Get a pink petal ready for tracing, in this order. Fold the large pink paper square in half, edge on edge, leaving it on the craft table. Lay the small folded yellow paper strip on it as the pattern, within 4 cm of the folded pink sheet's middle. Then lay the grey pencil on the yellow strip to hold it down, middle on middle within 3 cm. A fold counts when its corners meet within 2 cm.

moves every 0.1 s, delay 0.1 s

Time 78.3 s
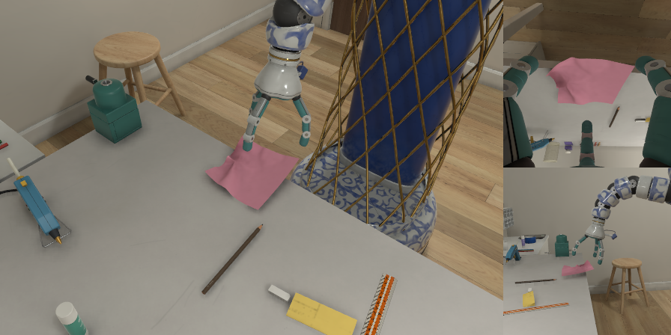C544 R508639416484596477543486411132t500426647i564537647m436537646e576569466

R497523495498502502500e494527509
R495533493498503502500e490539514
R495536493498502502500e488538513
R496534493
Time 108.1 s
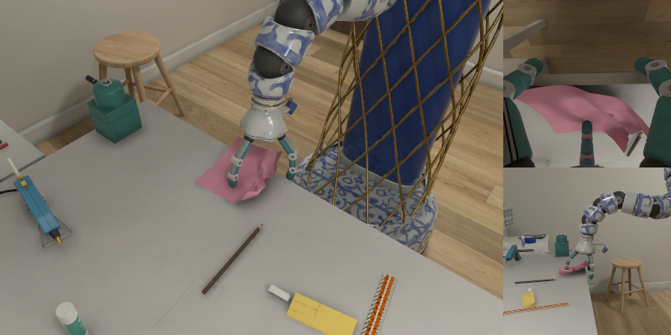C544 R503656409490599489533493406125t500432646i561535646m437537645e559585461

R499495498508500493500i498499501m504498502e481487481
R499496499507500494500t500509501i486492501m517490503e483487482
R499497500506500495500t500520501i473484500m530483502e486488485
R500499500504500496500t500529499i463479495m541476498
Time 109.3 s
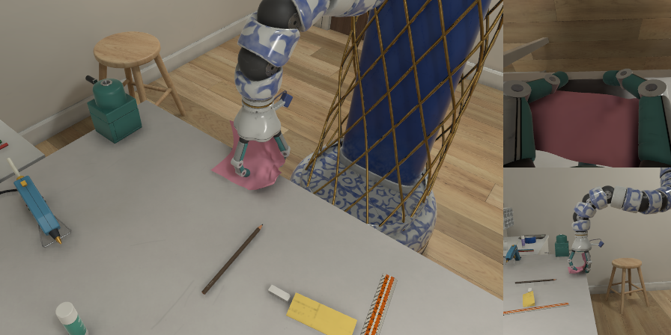C544 R503653409500600500533500405050t500466646i530514645m472516644e552579453

hold
R500501499503500498500t500500501i497502501m498501502
R500500499506500495500e485493489
R500499498508500493500
R499499498509500492500m499501502e472486482
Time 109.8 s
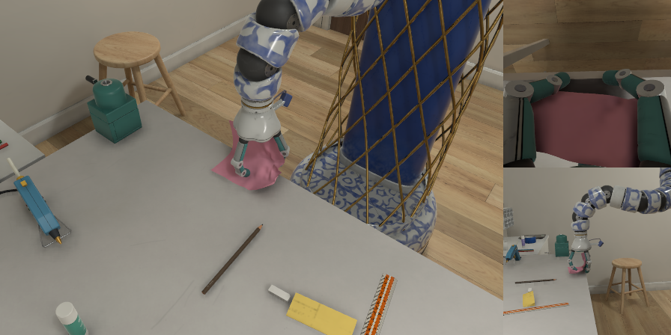C544 R503653409501600502533501406050t500466646i530514646m472516644e550578452

R499499499508500493500t500501500
Rm499501502
Ri498499500
hold
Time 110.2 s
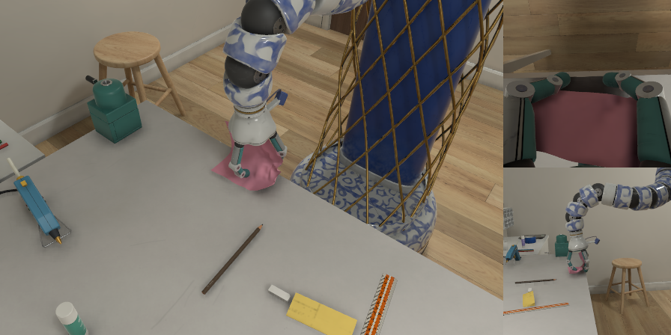C544 R502652409508599510533507406048t500467646i528516647m473516644e543575447

R502501501m499500502
Rt500501500
R502502501501500499500m499500501
R501502500503500498500i501500500m498501501
R501501500504500496500t500499500i502501500e485495494
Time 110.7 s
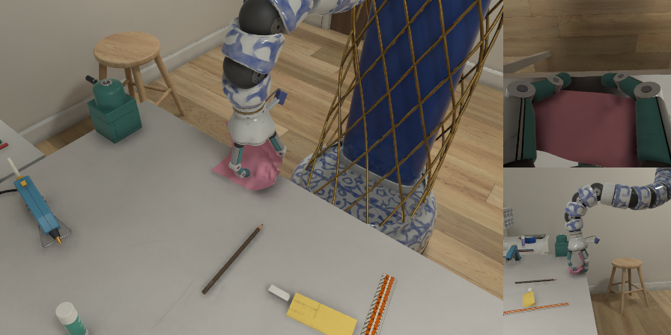C544 R502652409509599510533507406046t500468646i526515647m474515645e542574447

R500500500506500495500m498501501
R500499499506500495500i502501500e476491492
R500499499506500494500m497502503
R500499499506500494500m496502503
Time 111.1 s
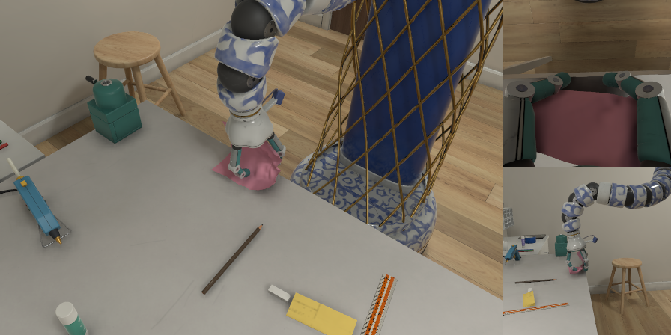C544 R502652409514598516533511406047t500467646i528516647m474515644e536572444

R499499499506500494500
R499499499506500495500m495503503
R500499499506500495500m494504503
R500500500505500496500
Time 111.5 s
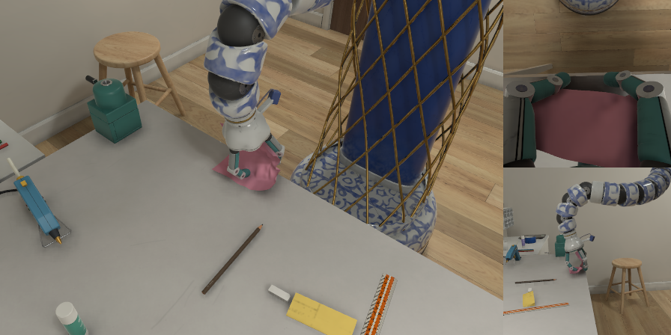C544 R502651408519596523534515407047t500467646i528516647m475514645e527570442

R500500500m493505503
R500501501502500498500m492505503
R501501501m491505503
Rm490506503
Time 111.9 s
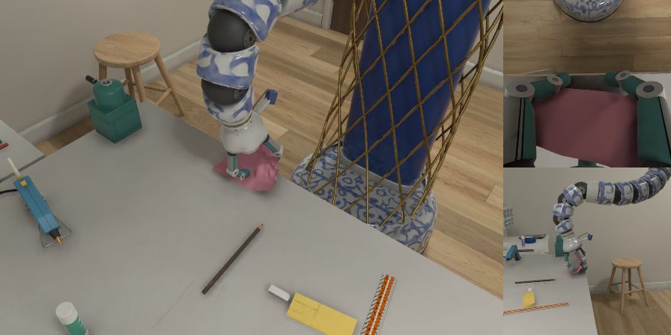C544 R502651408522594526535517408047t500467646i528516647m475515646e524569441

hold
Rm489506503
R501501500501500499500m488506503
R501501499503500498500
R500500498504500496500m487507503
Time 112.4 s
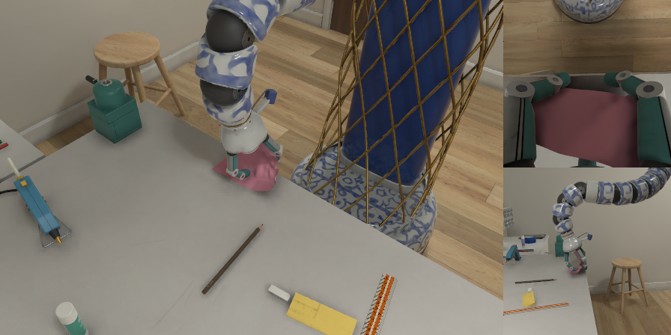C544 R502651408522594526535517408048t500467646i528516647m475515646e523569441

R500500498505500495500
R499500498505500495500m486508504e460491496
R499500498506500495500
R500501500506500494500m486508503e453488496
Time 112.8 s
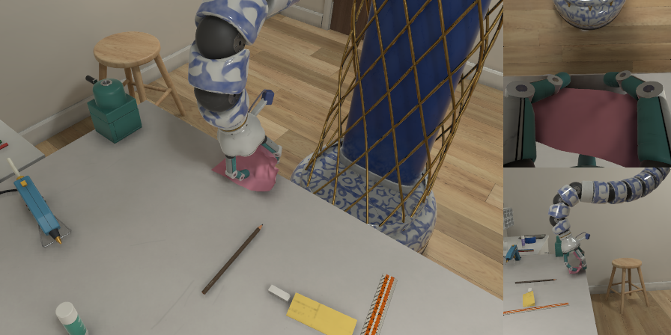C544 R501650407526592530536520409048t500467646i528516647m473515646e514567440

R500501500506500494500m486509503
R500501501506501494500m486510503
R500501501506501495500e467492489
R501501500505501495500m485510503
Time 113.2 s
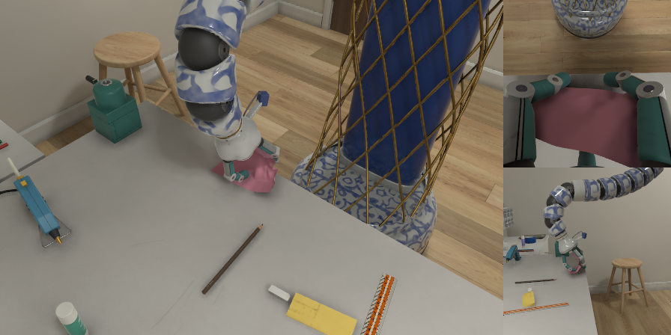C544 R501650407531588536537524410049t500467646i528516647m473515646e502564438

R500501500505500496500e474490487
R501501500504500496500m484509503
R501501500503500497500e482493488
R501502500502500497500
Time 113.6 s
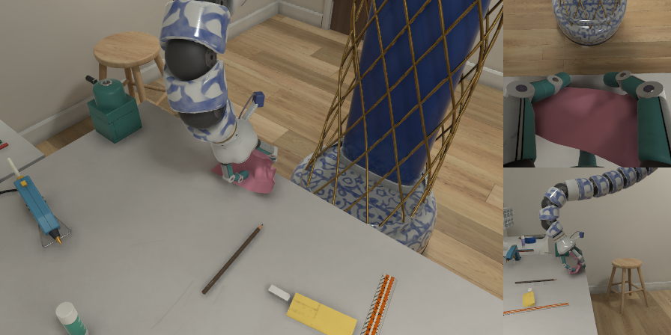C544 R500649407535584541538527412049t500467646i528516647m473517646e494561434

hold
R502502501501500499500m484509503
Rm483509504
hold
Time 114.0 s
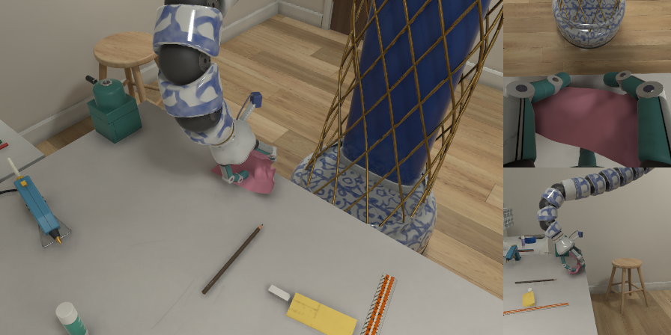C544 R500649407536583542538528412049t500467646i528516647m472517646e491559433

hold
R502503500m483509503e496499495
Re493494495
Re489490493
Re488488492
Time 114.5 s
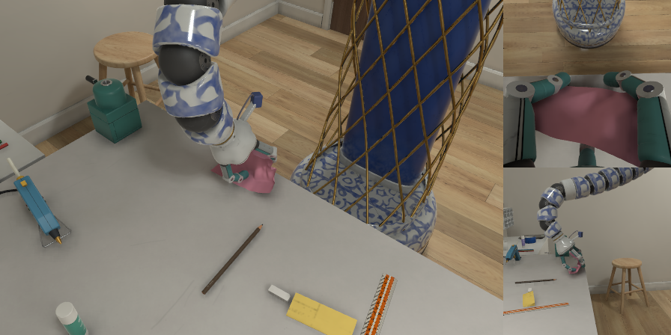C544 R500649406536583542538528412049t500467646i528516647m472516647e489557432

Re489487492
Rm482510502e491487491
Re492488490
R502503501e493489488
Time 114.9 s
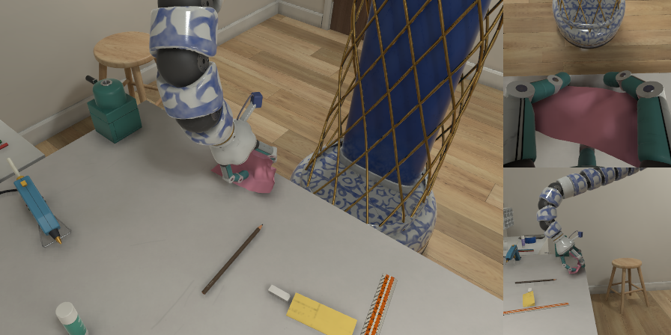C544 R500649407536583542539528412049t500467646i528516647m472516647e486552430

Re495489489
Rm481511503e496490488
Re498492488
Re499493488
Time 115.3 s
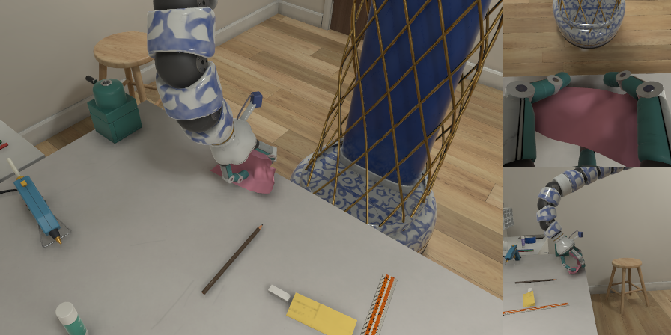C544 R500649407536583542538528412050t500467646i528516647m472517646e484547427

Rm481509503e501493489
Re501495488
Re502496489
R502503500e503497489
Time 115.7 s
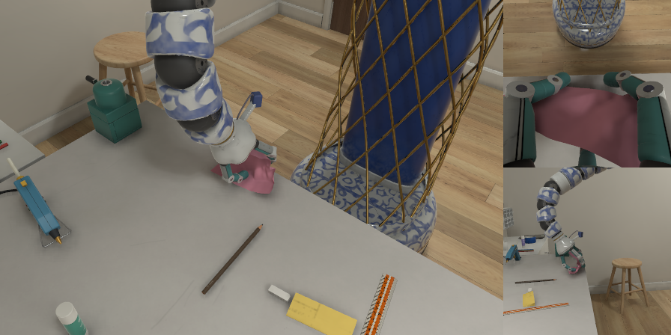C544 R500649407536583542538528412050t500467646i528516647m472517646e483542423

Rm481509503e503498490
Re504497488
hold
Rm480508503e504501490
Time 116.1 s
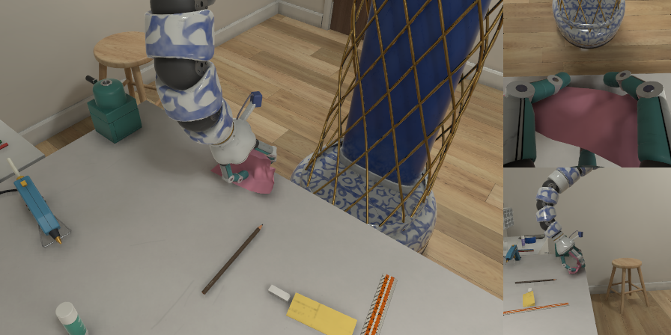C544 R500649407536583542538528412050t500467646i528516647m472517646e483539419

Re505500491
hold
R502503500e505502491
Re506502491
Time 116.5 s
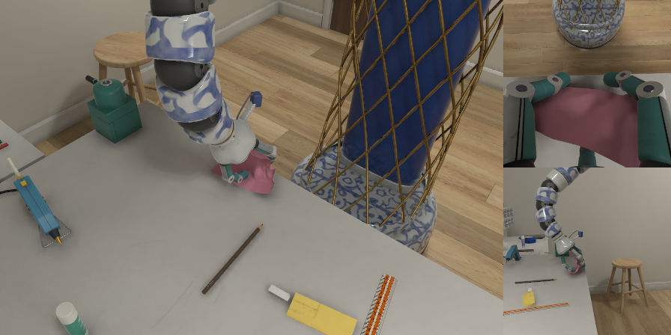C544 R500649407536583542538528412050t500467646i528516647m471517646e484536416

hold
Rm481508503e506503493
hold
Re506504494
